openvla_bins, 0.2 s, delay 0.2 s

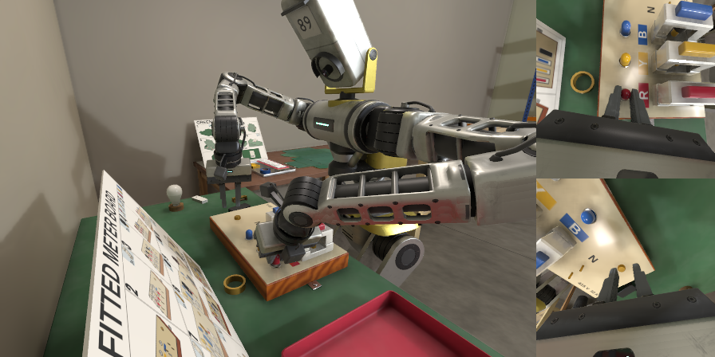R -102 65 718, -2 88 48, -99 6 -15, 26. L 17 163 549, -18 61 77, 94 -11 32, 17. Base. Camera 1183, -2 -96 -29

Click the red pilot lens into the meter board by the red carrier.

128 128 128 128 128 128 60 128 132 129 128 128 128 0 128 128 128
